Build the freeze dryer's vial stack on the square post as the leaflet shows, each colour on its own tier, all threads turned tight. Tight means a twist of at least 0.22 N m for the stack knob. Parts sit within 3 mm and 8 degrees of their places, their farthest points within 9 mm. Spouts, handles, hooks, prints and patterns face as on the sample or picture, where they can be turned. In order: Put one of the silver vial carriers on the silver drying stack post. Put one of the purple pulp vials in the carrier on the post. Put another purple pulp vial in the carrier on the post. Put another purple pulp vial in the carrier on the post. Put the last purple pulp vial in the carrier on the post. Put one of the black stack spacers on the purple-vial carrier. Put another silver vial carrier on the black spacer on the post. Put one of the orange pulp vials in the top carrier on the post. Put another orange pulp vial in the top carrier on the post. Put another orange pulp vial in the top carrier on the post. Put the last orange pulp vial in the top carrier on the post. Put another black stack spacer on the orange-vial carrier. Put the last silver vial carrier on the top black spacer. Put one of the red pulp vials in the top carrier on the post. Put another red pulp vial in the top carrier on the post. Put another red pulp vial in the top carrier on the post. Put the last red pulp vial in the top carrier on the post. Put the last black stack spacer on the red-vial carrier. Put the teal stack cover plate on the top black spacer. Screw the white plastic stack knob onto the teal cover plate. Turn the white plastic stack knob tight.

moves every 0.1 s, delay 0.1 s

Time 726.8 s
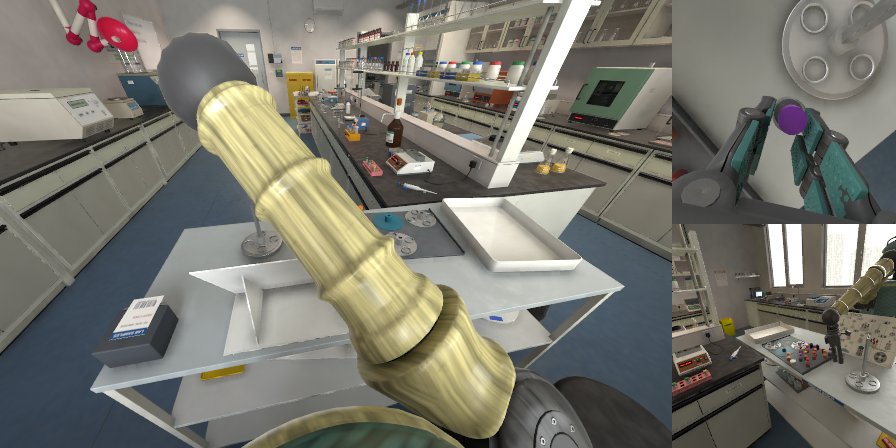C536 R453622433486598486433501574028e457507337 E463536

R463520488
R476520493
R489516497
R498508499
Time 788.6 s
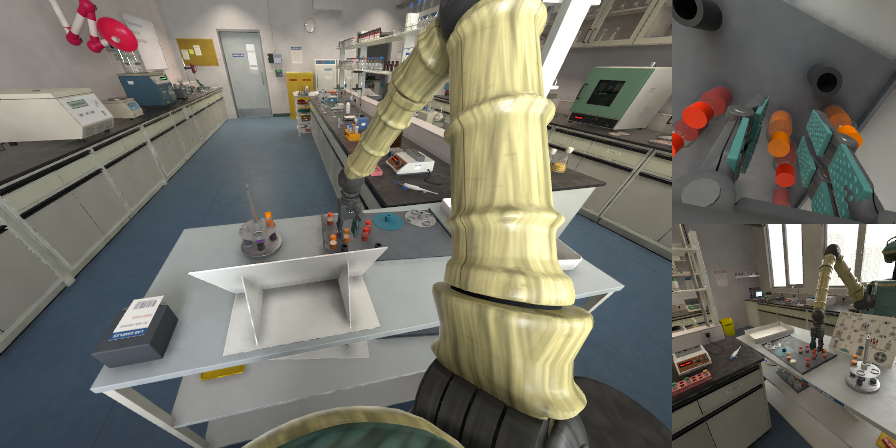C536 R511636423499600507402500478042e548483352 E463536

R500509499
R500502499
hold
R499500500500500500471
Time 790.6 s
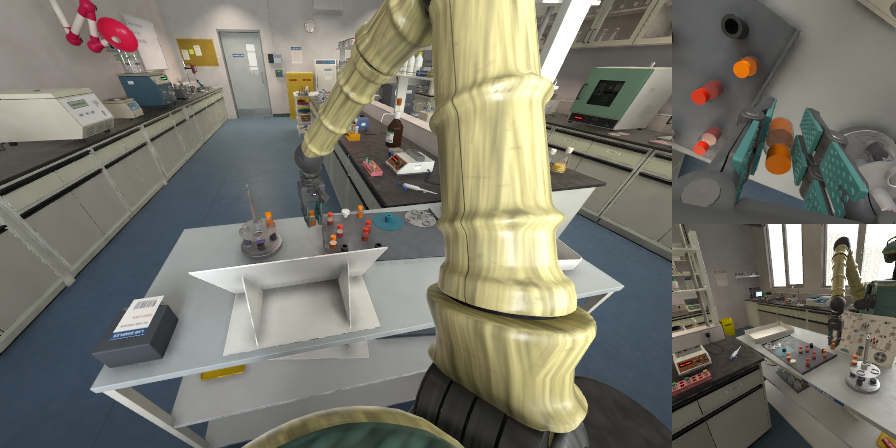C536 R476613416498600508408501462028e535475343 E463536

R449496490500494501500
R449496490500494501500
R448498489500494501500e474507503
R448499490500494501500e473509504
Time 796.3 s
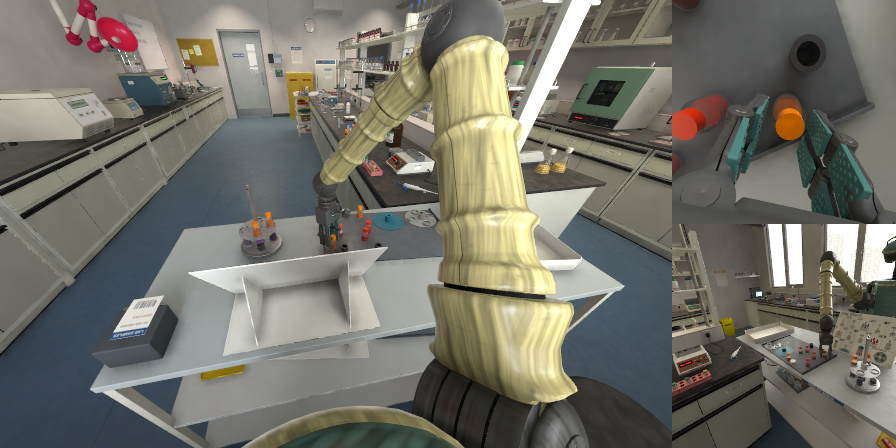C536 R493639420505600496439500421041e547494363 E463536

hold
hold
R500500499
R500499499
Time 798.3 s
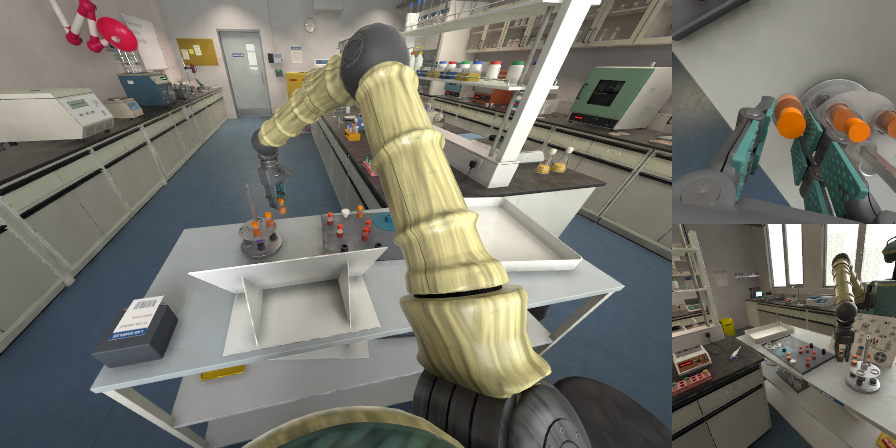C536 R440611443506600496439500421028e513503367 E463536

R455499485
R463504482
R476509487
R488511493
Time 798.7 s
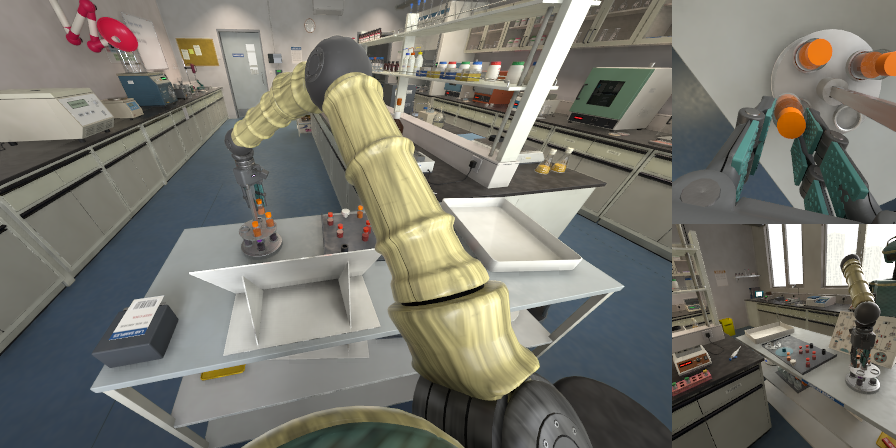C536 R421611438506600497439501421028e498506365 E463536

R497508498
hold
hold
hold
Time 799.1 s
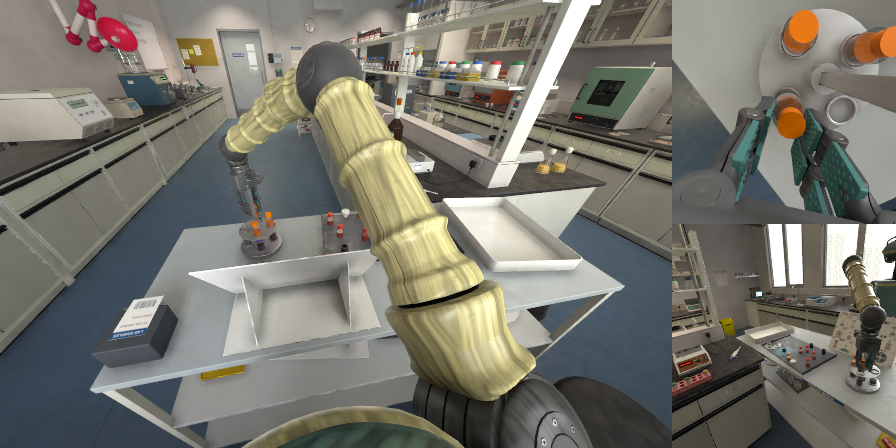C536 R418614437505600497439500421028e496508365 E463536

R499503500e502503503
R499506500
R500508500
R500508499
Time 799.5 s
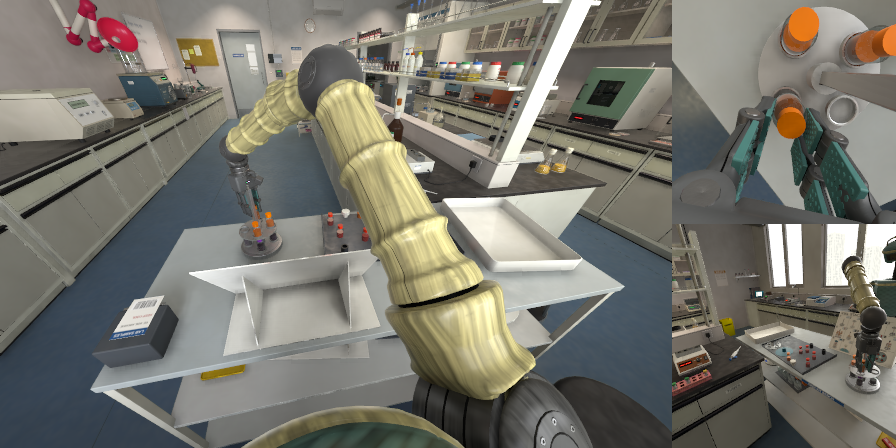C536 R417616437505600497439501421028e496509366 E463536

R499506499
R499504500500500500513
hold
hold
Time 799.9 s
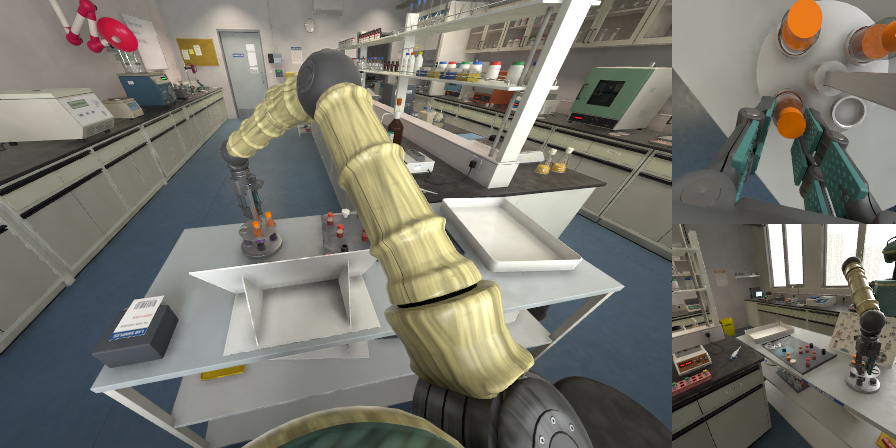C536 R417619437505600497439501421031e495510367 E463536

hold
R500498499
R500493499
R501485500
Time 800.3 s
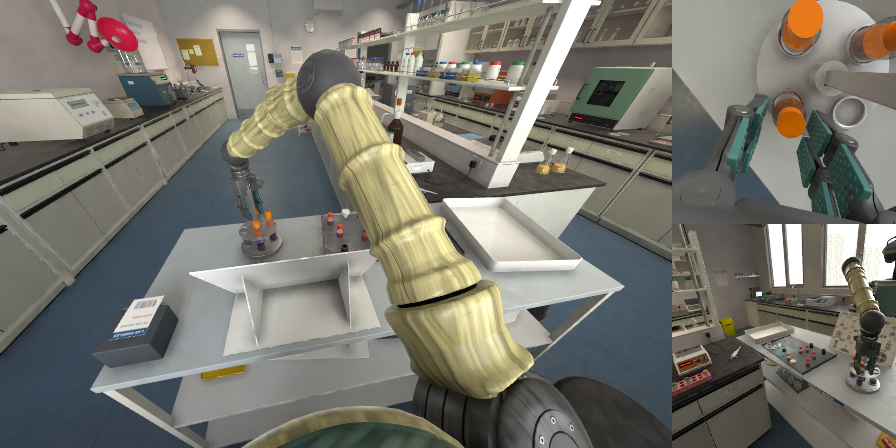C536 R417618437505600496439501421042e496510367 E463536

R504471501500499500500
R509461503500498500500
R518466507500497499500
R527479511499495499500
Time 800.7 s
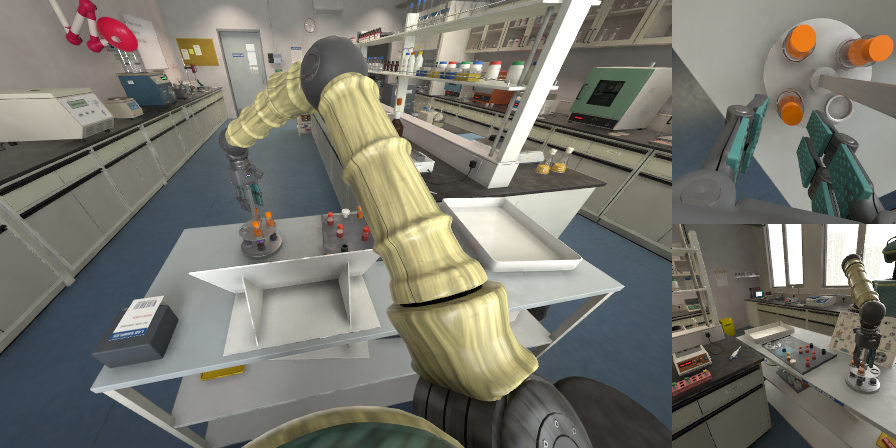C536 R419607437505600497440501420042e499505364 E463536

R537494515498494499500
R545502517499494498500e531500510
R549506517499493498500
R549507516499493498500
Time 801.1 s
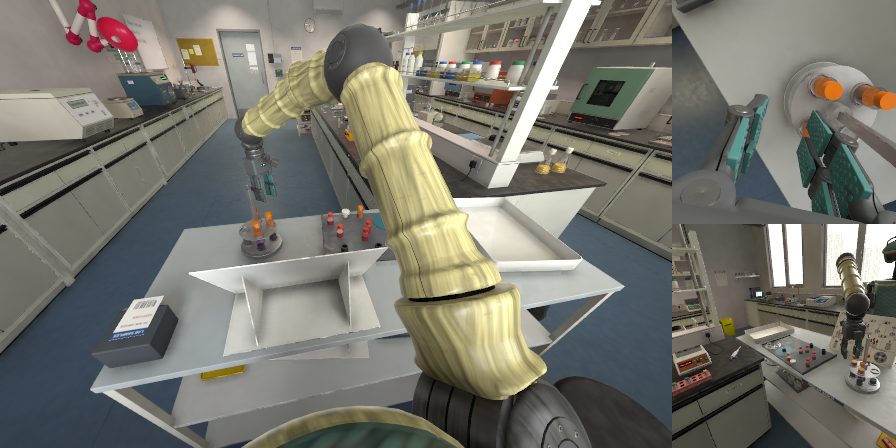C536 R435603443508600496447500415042e510502366 E463536

R550508516499493498500
R549508516500493498500
R549509515500493498500
R550510515499493497500
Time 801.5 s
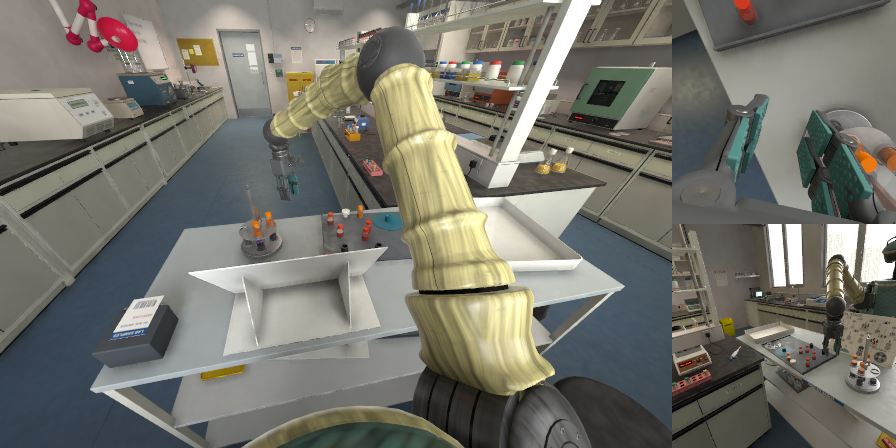C536 R457606450510599495457500410042e524503369 E463536

R549511515499493497500e530507507
R548512515499493498500
R549512515500493498500
R549512515500492498500
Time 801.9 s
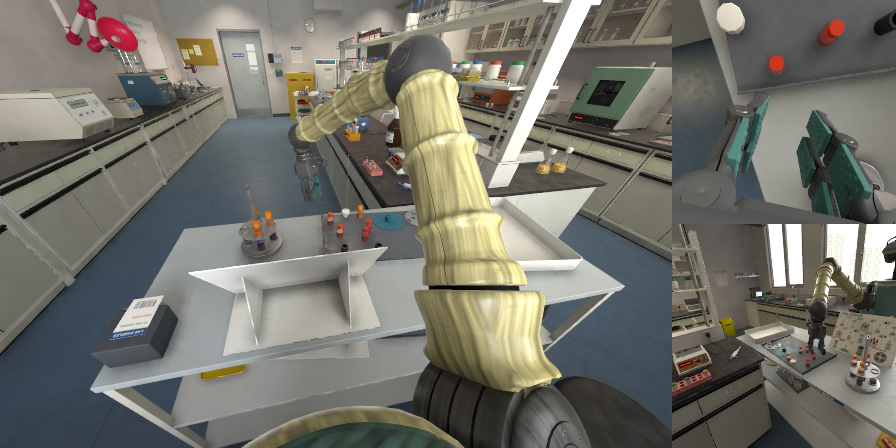C536 R478611457514599495467500406042e537505372 E463536

R547513515500492497500
R548515516500493497500
R548516516500493498500e526512506
R547516515500493498500e527514506
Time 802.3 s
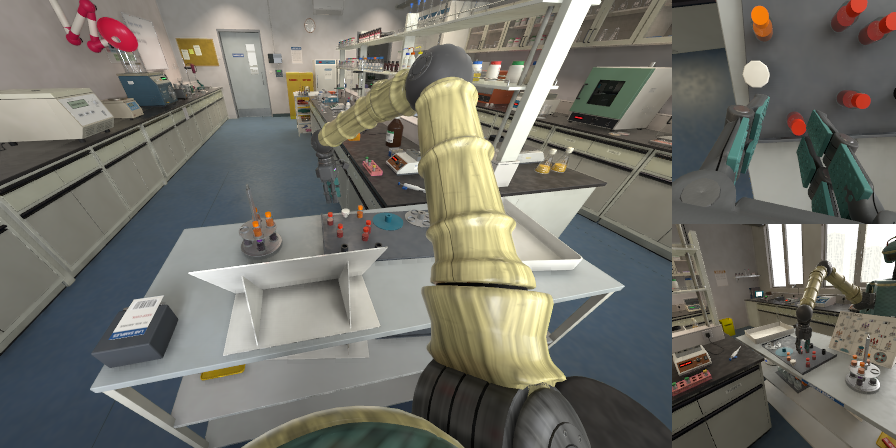C536 R500617464518598497478501403042e548509374 E463536

R544517514500495498500
R539517513500496498500
R527515509
R515512504
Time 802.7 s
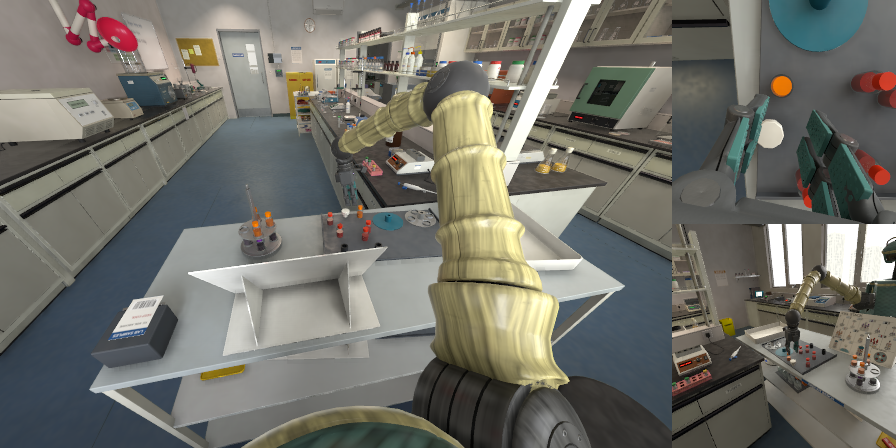C536 R519625470520598497486500401042e558514376 E463536

R505505501
hold
R499499499
hold
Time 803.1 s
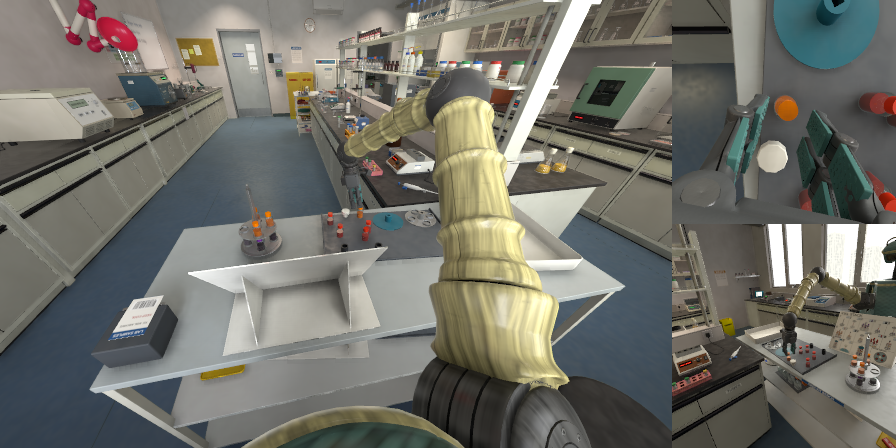C536 R523628471521598498487500401042e559516377 E463536

R500501500
R500507499
R499514499
R499521499
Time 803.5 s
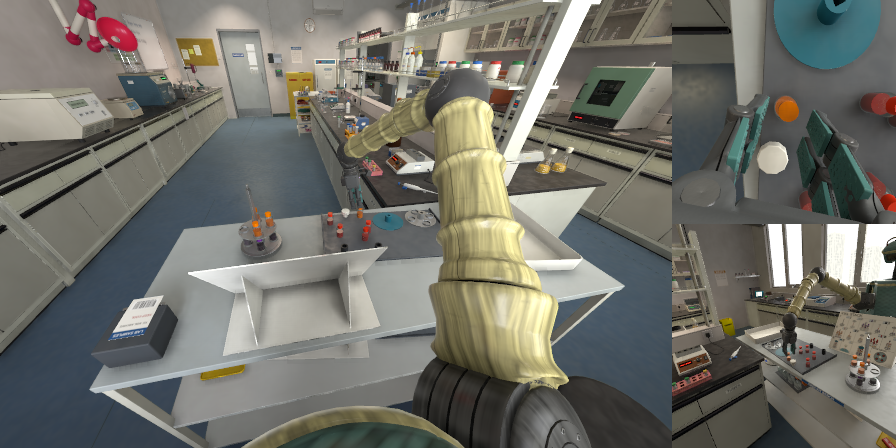C536 R523630471521598498487501401042e559517378 E463536

R499524500
R500518499e501510505
R500509499
hold
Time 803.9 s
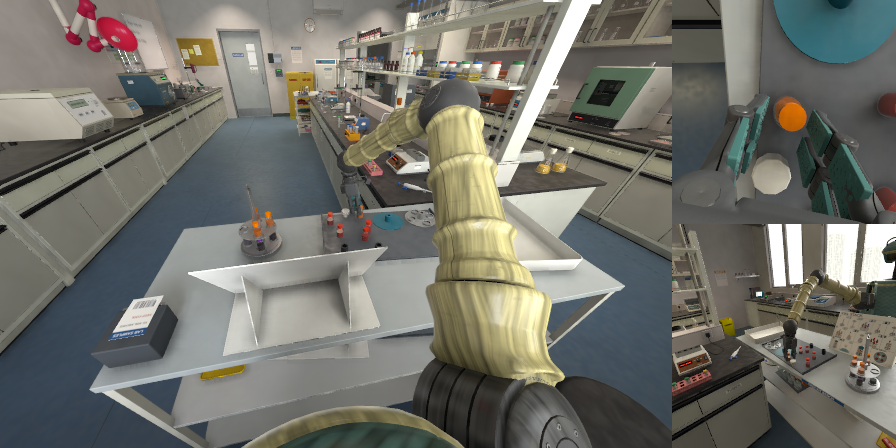C536 R523639471521598497486500401042e558521380 E463536

hold
R499499499500500500471
hold
hold
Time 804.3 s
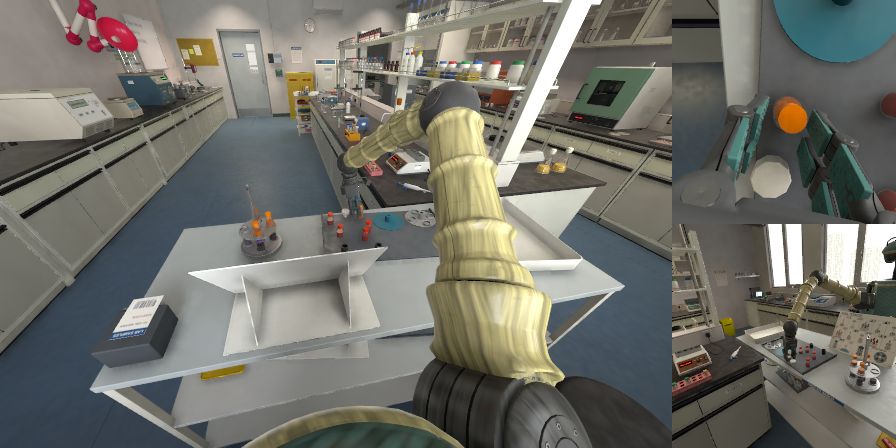C536 R523640471521598498486500401041e558522380 E463536

hold
R499498500
R499492499
R497485498
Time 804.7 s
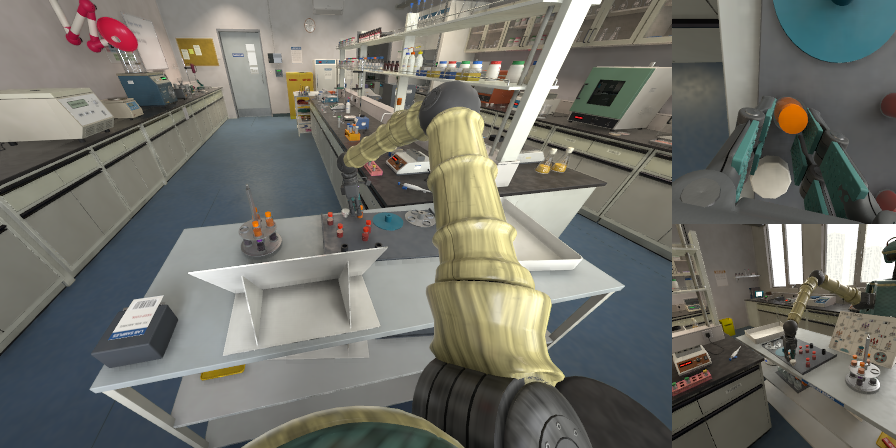C536 R523640471521598498486500401028e558522380 E463536

R488475495500499500500
R477468491500498500500
R466470487500497500500
R458474484500496500500e483483493
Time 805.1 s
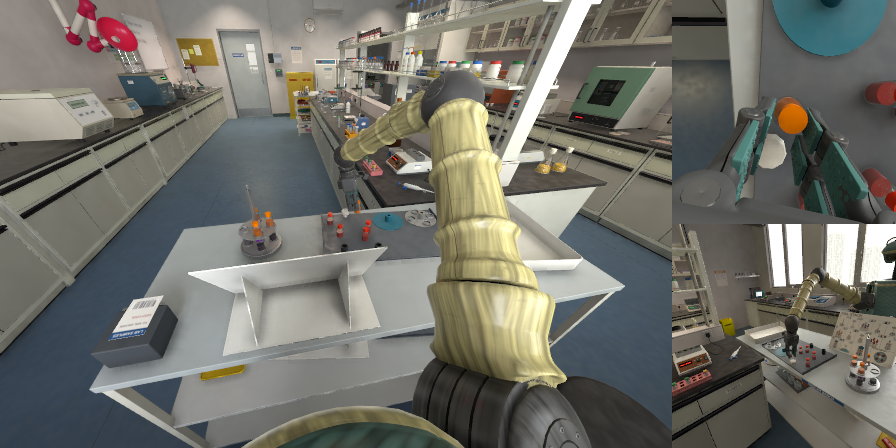C536 R518630469520598498488501401028e557516378 E463536

R455479483500495500500e480486494
R453482483500494500500e478488495
R453483484500494500500
R452483486499495500500
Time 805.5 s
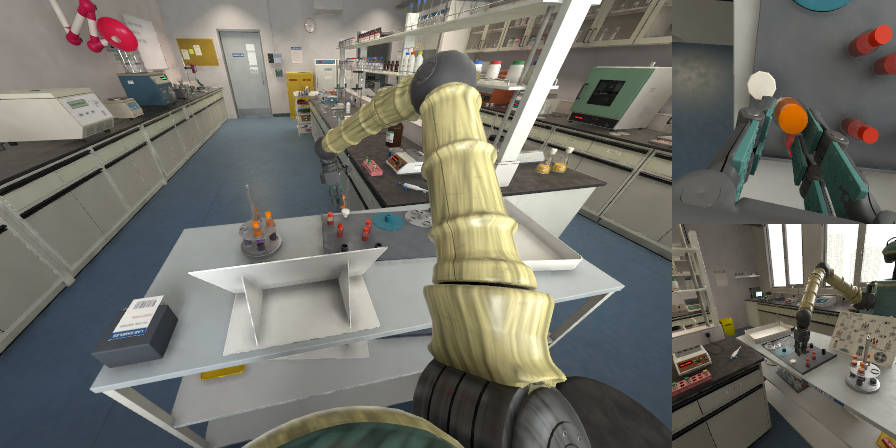C536 R499621463521598500495501400028e548510375 E463536

R451484486499495500500
R452484487500494500500
R452484489500494500500e474496496
R452484489500495500500e474499497
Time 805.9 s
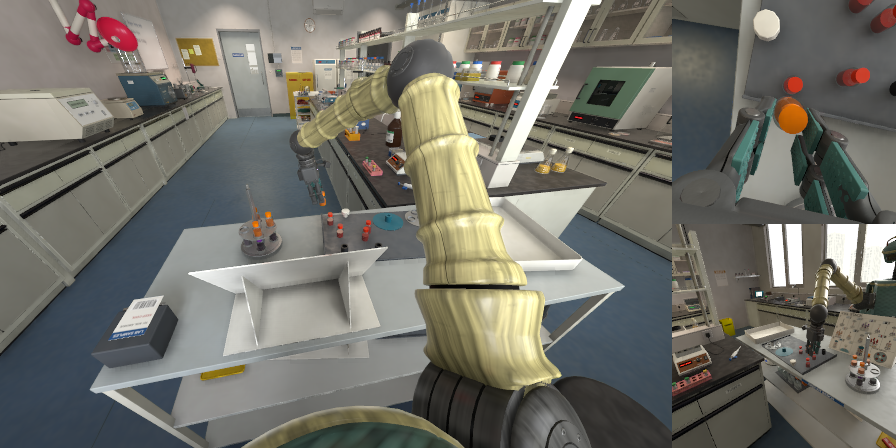C536 R478614457521598501504500400028e535506373 E463536

R452485489500495500500
R451484490500495501500
R451483489500494501500
R451484490500494500500
